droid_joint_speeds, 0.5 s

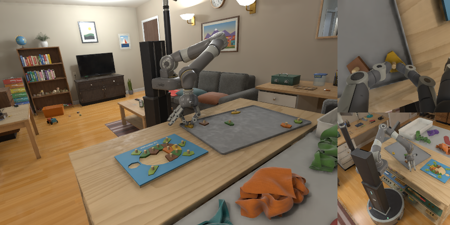R joints -22 69 -72 126 61 75 18, 399 -255 37, 0 0 -100, -74 -67 0, 9, tips 0 -17 176, 30 120 161, 0 15 178, -30 124 157. Torso joints 791. Base. Camera 1021 -1159 476, -62 72 -32, 77 63 -8

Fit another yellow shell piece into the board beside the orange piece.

[0.03, -0.15, -0.09, -0.04, -0.21, 0.00, -0.16, 1.00, 0.000, 0.013, -0.007, 0.000, -0.028, 0.022, 0.000, -0.016, -0.007, 0.000, -0.026, 0.020, 0.000, 0.000, 0.000, 0.000]
